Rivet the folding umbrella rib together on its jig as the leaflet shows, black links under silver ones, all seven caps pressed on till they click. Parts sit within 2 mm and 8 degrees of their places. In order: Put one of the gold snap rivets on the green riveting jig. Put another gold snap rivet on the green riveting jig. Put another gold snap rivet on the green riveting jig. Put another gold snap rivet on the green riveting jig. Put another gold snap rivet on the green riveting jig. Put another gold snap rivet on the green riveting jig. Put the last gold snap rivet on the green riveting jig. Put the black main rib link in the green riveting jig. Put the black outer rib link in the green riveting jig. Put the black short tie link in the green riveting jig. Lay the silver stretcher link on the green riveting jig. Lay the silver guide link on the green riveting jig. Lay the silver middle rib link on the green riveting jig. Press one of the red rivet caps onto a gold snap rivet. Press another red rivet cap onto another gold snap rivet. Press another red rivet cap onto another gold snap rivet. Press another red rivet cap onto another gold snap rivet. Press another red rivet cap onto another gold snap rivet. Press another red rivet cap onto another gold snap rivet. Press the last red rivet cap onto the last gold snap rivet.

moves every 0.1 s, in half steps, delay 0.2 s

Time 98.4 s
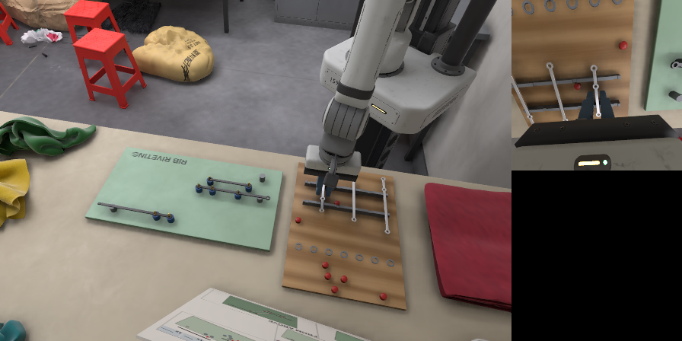C551 R544658362501600500402501519005e560515397

hold
hold
R501484501
R499468501500502500500
R489450503500508500500
R472442504500518500500
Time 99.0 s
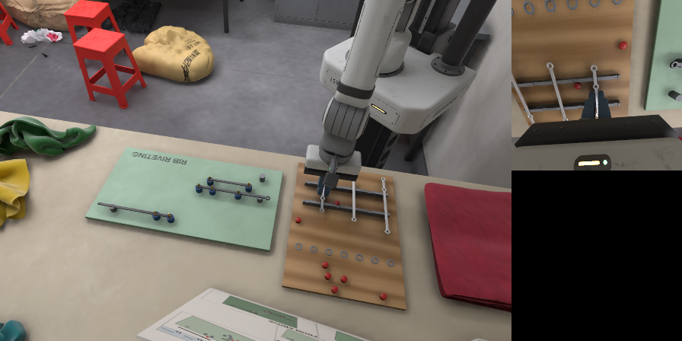C551 R544655362501600500402501519004e561513399

R439456507500528500500
R410478512501536501500
R394494514501540501500
R393498515501540501500
R402500515499540501500
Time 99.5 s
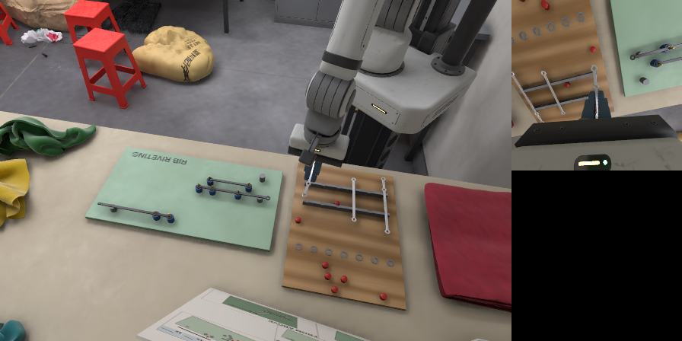C551 R529646364501600500409501541004e554510407

R411504513499538501500
R431514510500534503500
R451520506501530501500
R475520504500520500500
R490514502499510501500
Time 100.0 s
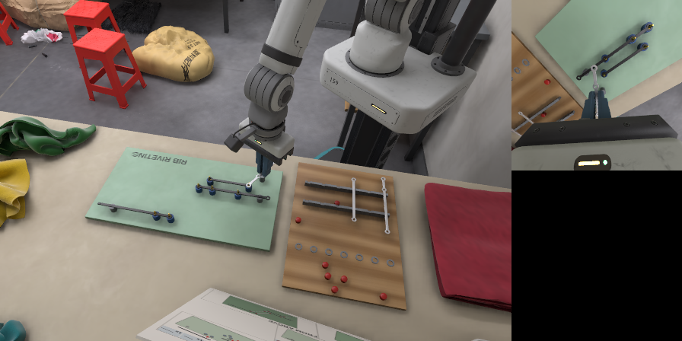C551 R505649368500600500430500572004e542515408

R500506500499504501500
R503500500500502500500
hold
hold
hold
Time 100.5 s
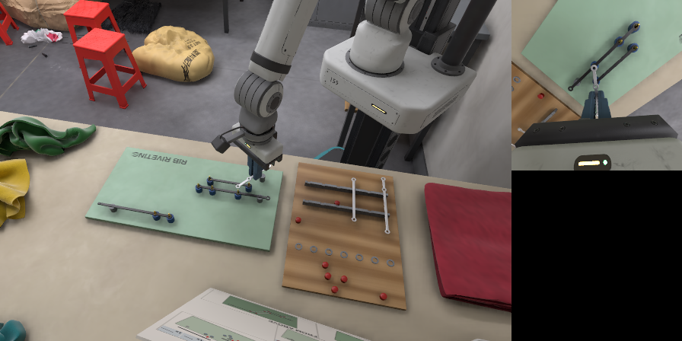C551 R504650368500600500434500575004e541516408

R500508500
R500514500
R500516500
R500512500
R501512501
R501510501
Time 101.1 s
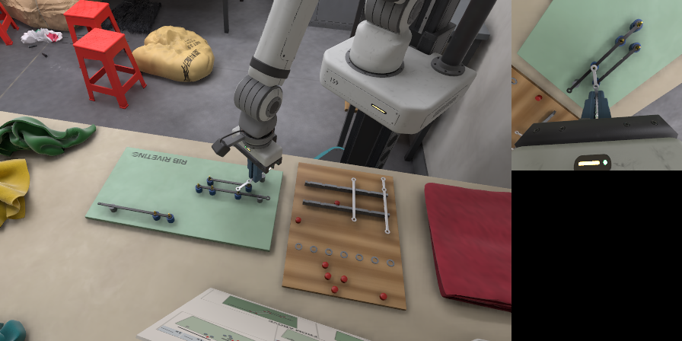C551 R504654368500600500434500575004e540518406

R500510500
R500510500
hold
hold
hold
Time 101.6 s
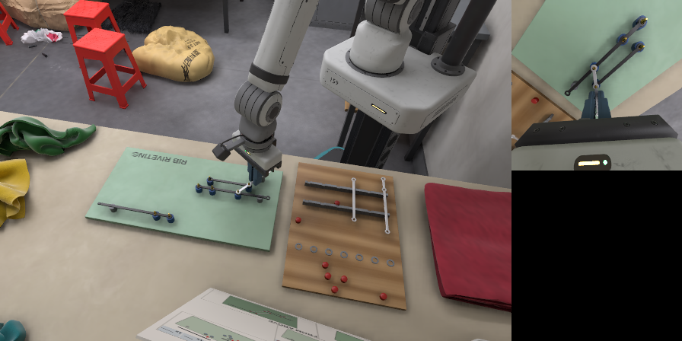C551 R504656368500600500434500575004e539520405

R500500500501500499510
R500500500501500499509
hold
hold
hold
R500500500
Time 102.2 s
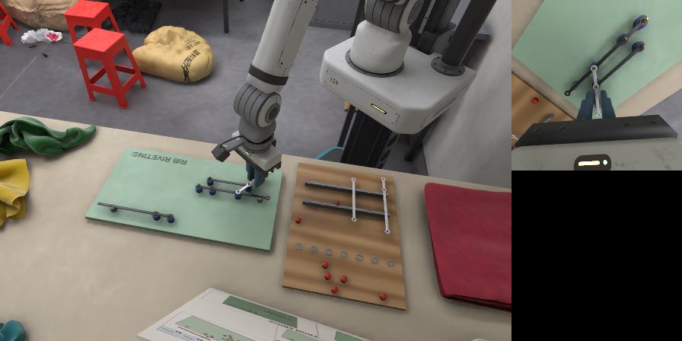C551 R504656368501600500434500575013e539520405

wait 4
R500484500
R503468500
R521456498500494500500
R542454493499488501500
R566466488500480500500
R583484487500476500500
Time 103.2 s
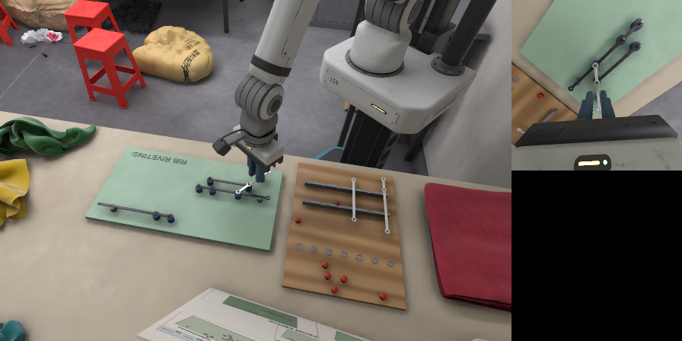C551 R507649367501600500432500573013e544514408

R591496484500474500500
R594500484500472500500
R593500485500472500500
R591500484499472499500
R591500484500472497500
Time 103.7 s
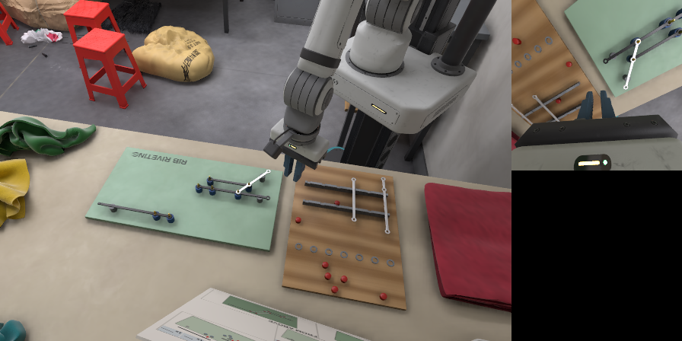C551 R530646363500600500417500555013e558509406

R591500484500472500500
R591504484500474500500
R586512487500474500500
R562526489499476499500
R537534493500480497500
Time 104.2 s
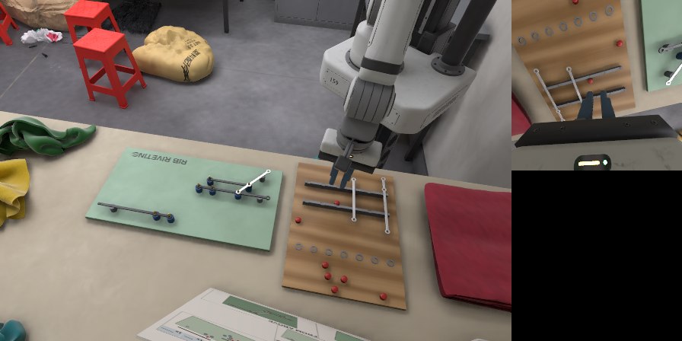C551 R555647359499600500405499532013e571508402

R515528498501486499500
R506516500500492500500
hold
R500502500
hold
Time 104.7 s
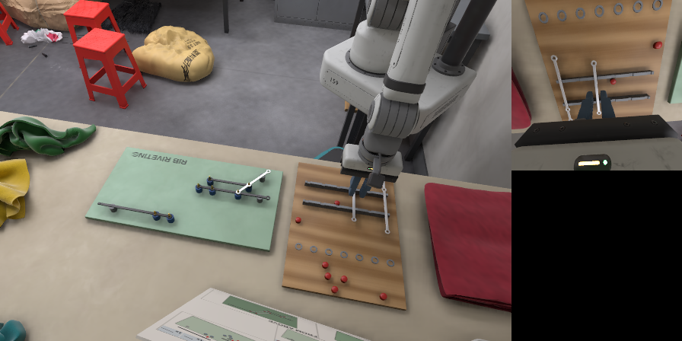C551 R562653358500600500402500519013e572511397

hold
hold
R499512501
R499524501501500499500
R500524500
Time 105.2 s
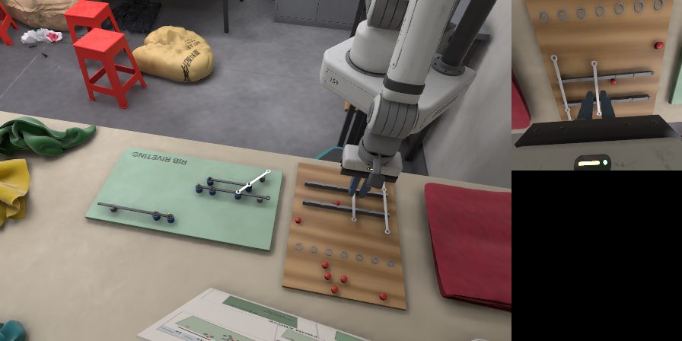C551 R562655358500600500402500519013e572512396

R500518500
R500510500
R500504500
R500502500
R500500500500500500487
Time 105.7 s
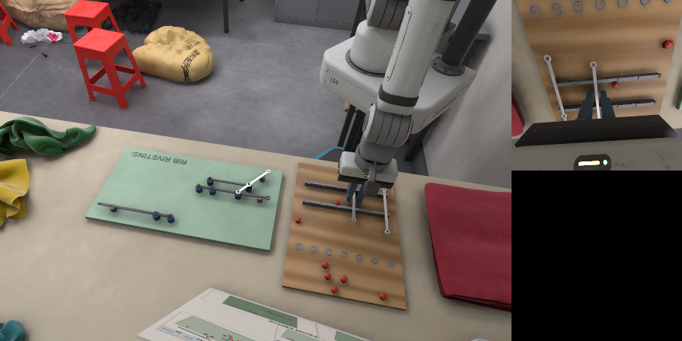C551 R562658358500600501402500519013e571515393

hold
hold
hold
hold
hold
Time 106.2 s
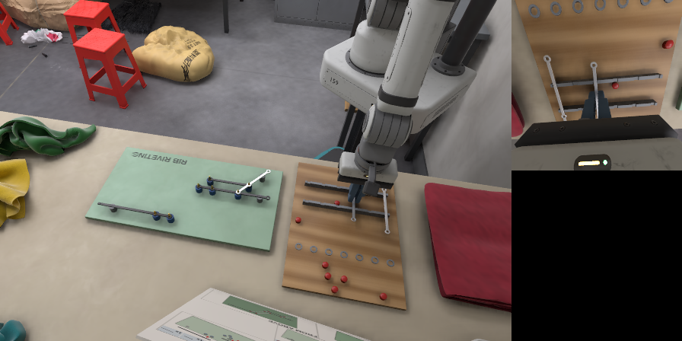C551 R562658357500600501402500519004e571515393

R500484500
R499466501
R489450500500504500500
R473444500500508500500
R443458496500512500500
R415478495500516500500
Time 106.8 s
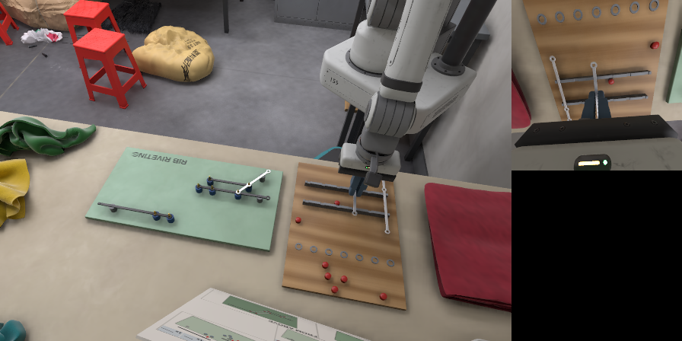C551 R558648357501600500403500523004e571509400

R399492494500520500500
R399498494501520501500
R401500495500518503500
R399500494499518501500
R399500494499518501500
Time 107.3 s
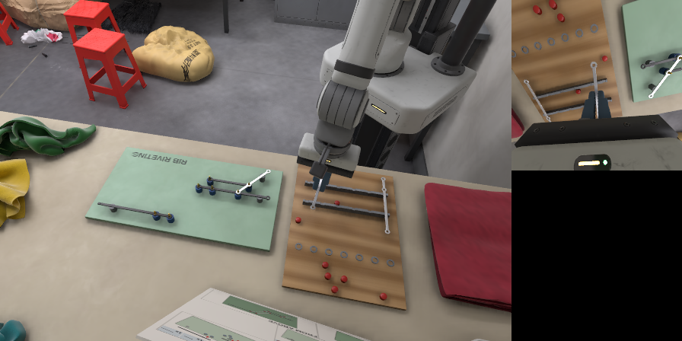C551 R534646356501600500407501538004e558511403

R399500494501518501500
R399500494501520501500
R399500494499520501500
R401500495499518501500
R401500495501518501500
